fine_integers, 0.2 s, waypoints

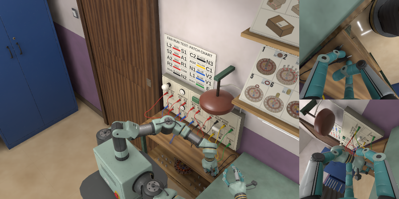R 521 -282 215, 53 84 14, 8 12 -99, 41, tips 0 -28 147, 25 15 146, -25 14 146. L 526 -123 14, 6 0 -100, -100 5 -6, 29, tips 0 -29 103, 17 -10 146, -16 -10 146. Base. Camera -363 -879 1551, 43 65 -63, 80 -59 -7
52089,-28244,21520,-13915,3986,-4612,4096,0,-2829,14699,2469,1452,14640,-2457,1446,14650,52613,-12346,1425,-21313,22518,-623,2863,0,-2855,10251,1672,-961,14645,-1648,-967,14649,0,0,0

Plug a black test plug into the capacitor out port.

52160,-28339,21458,-13953,4039,-4562,4118,0,-2827,14703,2480,1478,14671,-2522,1427,14686,52533,-12308,1125,-21284,22476,-639,2875,0,-2843,10197,1651,-954,14662,-1719,-977,14689,1,-21,-6
